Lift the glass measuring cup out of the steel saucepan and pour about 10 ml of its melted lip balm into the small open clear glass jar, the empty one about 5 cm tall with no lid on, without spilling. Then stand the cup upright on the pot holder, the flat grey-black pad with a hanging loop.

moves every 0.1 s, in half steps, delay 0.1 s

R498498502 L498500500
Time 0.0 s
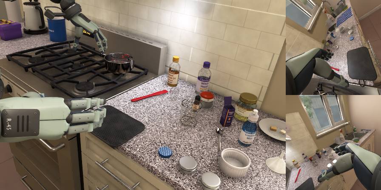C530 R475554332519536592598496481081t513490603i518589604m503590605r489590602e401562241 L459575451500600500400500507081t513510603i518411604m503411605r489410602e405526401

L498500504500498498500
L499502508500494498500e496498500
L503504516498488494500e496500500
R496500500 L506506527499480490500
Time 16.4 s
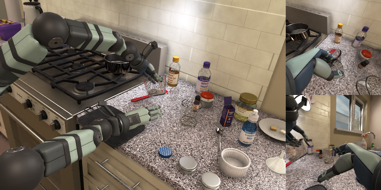C530 R510625433535544583587452489081t513490603i518589604m503590605r489590602e446596332 L523611475574566488512469406033t513486605i517440606m504442605r490441602e441548409

L534490501490502495500
L538490503489502493500
R496498498500500498500 L536492505487504493500
L532492505489504493500
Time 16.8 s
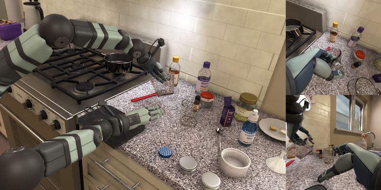C530 R510625433535544583587452489081t513490603i518589604m503590605r489590602e446596332 L532609476577561481509460409033t513486605i517440606m504442605r490441602e443551417

R496496498 L528494504489504493500
L526496502488504495500
L524498504488504495500
L522498504491504493500
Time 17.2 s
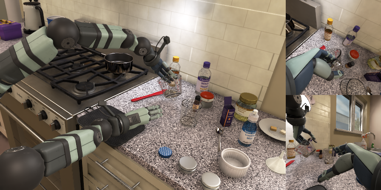C530 R510625433535543583587451489081t513490603i518589604m503590605r489590602e446596332 L540609478578556473504451413033t513486605i517440606m504442605r490441602e444555426

L520500504491504493500
L518500503488504495500
L514500503490504495500
L512500503492504495500
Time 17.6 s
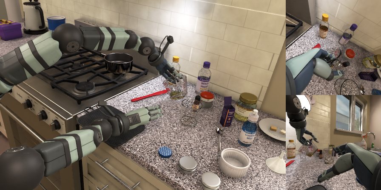C530 R510625433535543583587451489081t513490603i518589604m503590605r489590602e446596332 L545610479579550466500444417033t513486605i517440606m504442605r490441602e445561434

L508498503492504495500
L504498502
hold
hold
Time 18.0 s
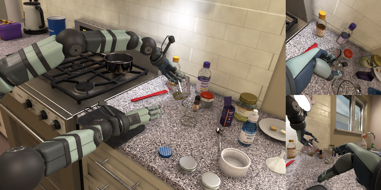C530 R510625433535544583587451489081t513490603i518589604m503590605r489590602e446596332 L547610480580547462497441420033t513486605i517440606m504442605r490441602e446566440

hold
hold
hold
L494496496
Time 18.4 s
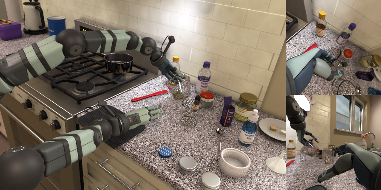C530 R510625433535543583587451489081t513490603i518589604m503590605r489590602e446596332 L547610480580547462497441420033t513486605i517440606m504442605r490441602e446567440

L493496493
hold
hold
hold
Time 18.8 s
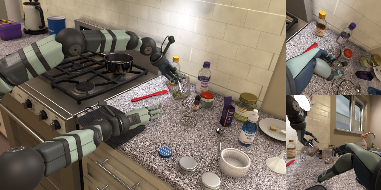C530 R510625433535543583587451489081t513490603i518589604m503590605r489590602e446596332 L547610480580547462497441420033t513486605i517440606m504442605r490441602e445566439

L496496498498500500500
hold
hold
L494496496
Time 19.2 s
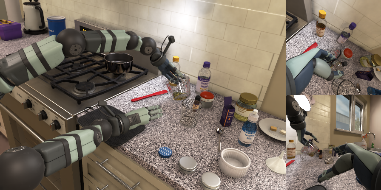C530 R510625433535543583587451489081t513490603i518589604m503590605r489590602e446596332 L547610480580547462497440420033t513486605i517440606m504442605r490441602e445566440

hold
hold
hold
hold
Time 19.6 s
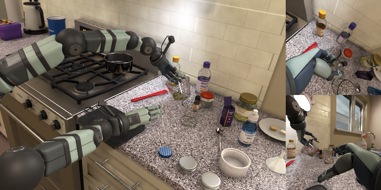C530 R510625433535543583587451489081t513490603i518589604m503590605r489590602e446596332 L547610480580547462497440420033t513486605i517440606m504442605r490441602e445566440

hold
hold
hold
hold
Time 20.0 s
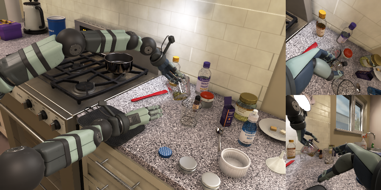C530 R510625433535543583587451489081t513490603i518589604m503590605r489590602e446596332 L547610480580547462497440420033t513486605i517440606m504442605r490441602e445566440

L494496498i500520493m500511496r500506498
hold
L494494500498502498500
L494494502494502498500
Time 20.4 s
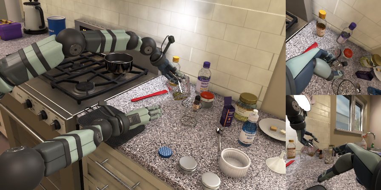C530 R510625433535543583587451489081t513490603i518589604m503590605r489590602e446596332 L547610480580547462497440420033t513487605i518440605m504442605r490441602e445566440

R496498498 L494494504494500498500
L494496502494500500500
L494494500494502500500
L494496502494502498500
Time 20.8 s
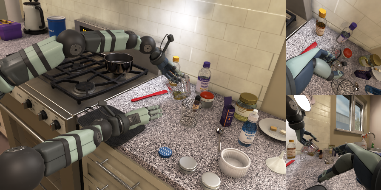C530 R510625433535543583587451489081t513490603i518589604m503590605r489590602e446596332 L547610481580544459495436423033t512487605i518441605m503442605r490441602e445568443

L494494500494502498500
L492494501494500498500
L494494500494500498500
L494494500494502500500t502465489
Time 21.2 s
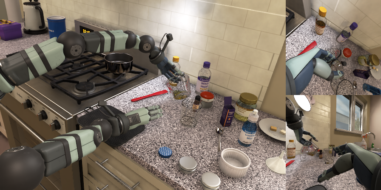C530 R510625433535543583587451489081t513490603i518589604m503590605r489590602e446596332 L547609482580540456494432427033t512487605i518441605m503442605r490441602e444570446

L492494499496502500500
L492496501496500498500
L492494499496500498500
hold
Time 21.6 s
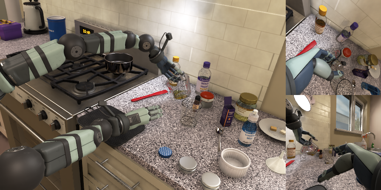C530 R510625433535543583587451489081t513490603i518589604m503590605r489590602e446596332 L546609483580538454493430429033t513487605i518441605m503442605r490441602e443573448

hold
hold
hold
hold
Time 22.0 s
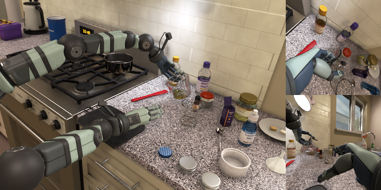C530 R510625433535543583587451489081t513490603i518589604m503590605r489590602e446596332 L546609483580538454493429430033t513487605i518441605m503442605r490441602e443573449

L494496496
hold
hold
hold
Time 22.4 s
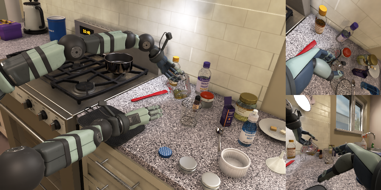C530 R510625433535543583587451489081t513490603i518589604m503590605r489590602e446596332 L546609483580538454493429430033t513487605i518441605m503442605r490441602e443574449

hold
L492496495
hold
hold
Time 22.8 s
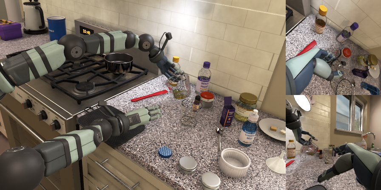C530 R510625433535543583587451489081t513490603i518589604m503590605r489590602e446596332 L546609483580538454493429430033t513487605i518441605m503442605r490441602e443574449

hold
hold
hold
hold
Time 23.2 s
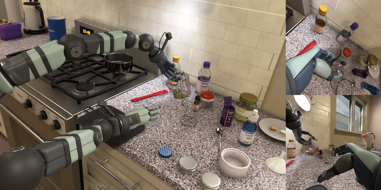C530 R510625433535543583587451489081t513490603i518589604m503590605r489590602e446596332 L546609483580538454493429430033t513487605i518441605m503442605r490441602e443573449

hold
hold
L492496495498500500500
Lt503465488
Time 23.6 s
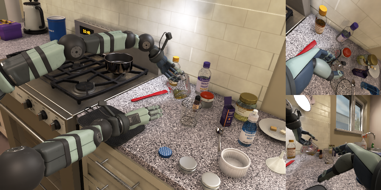C530 R510625433535543583587451489081t513490603i518589604m503590605r489590602e446596332 L546609483580538454493429430033t513487605i518441605m503442605r490441602e443573449

L494496498498498498500
L494496498496498498500
L494496496496498498500
L494496498496496498500
